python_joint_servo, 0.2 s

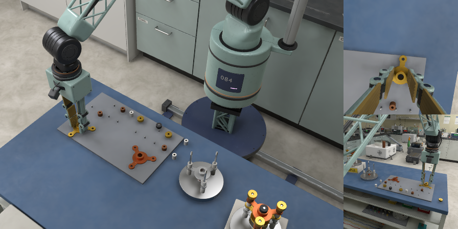R joints 29 42 88 0 50 -11, 782 -417 899, -1 0 -100, -30 -95 0, 36. Torso joints 27. Base. Camera 1555 172 1939, -65 -21 -73, -34 94 4
arm.servo_j([0.505, 0.740, 1.528, -0.005, 0.878, -0.198])
arm.gripper.move(0.036)
torso.move(0.027)
base.move(0.000, 0.000, 0.000)

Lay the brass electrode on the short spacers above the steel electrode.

arm.servo_j([0.505, 0.740, 1.527, -0.005, 0.879, -0.198])
arm.gripper.move(0.000)
